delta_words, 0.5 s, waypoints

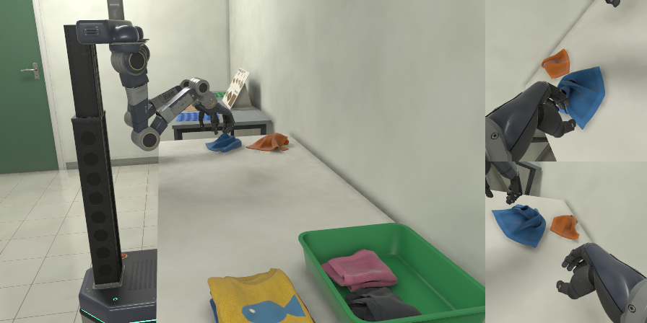R -103 434 1785, 0 100 0, 76 0 66, 29, tips 15 25 124, 21 69 125, 4 69 125, -13 69 122, -28 72 109. L -181 490 2063, 1 100 0, -98 1 19, 30, tips 15 -24 125, 21 -69 125, 4 -69 125, -13 -69 121, -27 -72 109. Base. Camera 1377, 0 31 95, 100 1 0

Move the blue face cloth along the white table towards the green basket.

R right 0 close 1t500500500i500500500m500499500l500500500 L right 1 down 68 cw 3 tipright 1t500500500i500500500m500499500r500499500l500500500
